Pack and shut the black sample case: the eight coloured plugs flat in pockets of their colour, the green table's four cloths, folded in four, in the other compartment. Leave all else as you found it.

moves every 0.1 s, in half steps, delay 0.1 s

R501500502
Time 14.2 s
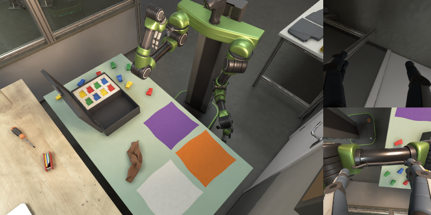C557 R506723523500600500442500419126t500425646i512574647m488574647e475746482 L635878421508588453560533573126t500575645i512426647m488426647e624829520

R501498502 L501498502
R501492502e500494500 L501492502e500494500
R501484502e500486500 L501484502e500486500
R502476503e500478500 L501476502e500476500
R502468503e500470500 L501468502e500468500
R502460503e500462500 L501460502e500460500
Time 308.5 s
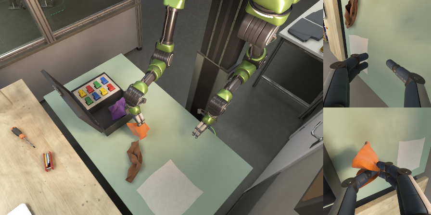C557 R474763395525593473563463432000t500493644i512507646m488507646e507715476 L560778388450574455555567550040t500529645i512472647m488472647e633703466

R420498492
R418504500501500502500
R421512508502500503500
R425520515503500505500
R438524517
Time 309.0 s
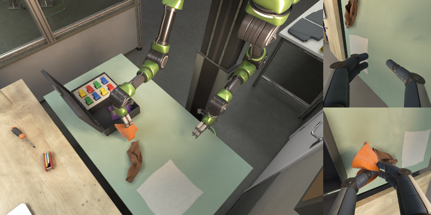C557 R458763394525593473563463431000t500493644i512507646m488507646e499711470 L560778387451574455555567550040t500529645i512472647m488472647e633703466

R454520516502500503500
R472514512
hold
R498500504501500502500
hold
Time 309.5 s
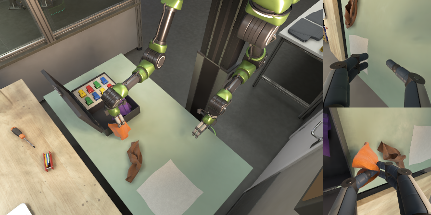C557 R448767396524594474563465431000t500493644i512507646m488507646e496710469 L560778388451574455555567550040t500529645i512472647m488472647e633703466

R503498501
hold
hold
hold
hold
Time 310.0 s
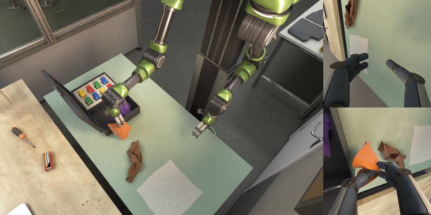C557 R448767396523594475564466431000t500493644i512507646m488507646e496710469 L560778388451574455555567550040t500529645i512472647m488472647e633703466

R499500503
R495502508499500498500
R489504513496500498500
R481508523495500496500
R474512530494500494500
R471516536494502494500
R469520537494500494500
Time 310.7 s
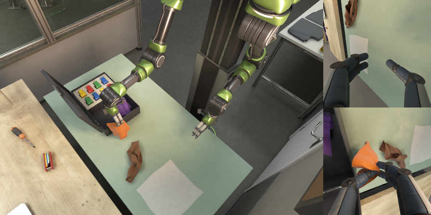C557 R446768399525593473563463432000t500493644i512507646m488507646e495710471 L560778387450574455555567550040t500529645i512472647m488472647e633703466

R469520537492500495500
R468520536492500495500
R468520536492500495500
R468520536494500494500
R468522536495500496500
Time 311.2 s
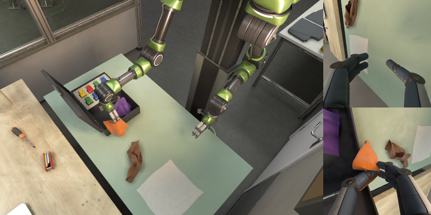C557 R439773406529590468561457433000t500493644i512507646m488507646e493711475 L560778388451574455555567550040t500529645i512472647m488472647e633703466

R470524535495500496500
R470524535495500496500
R471524534495500496500
R471526534495500496500
R471526534
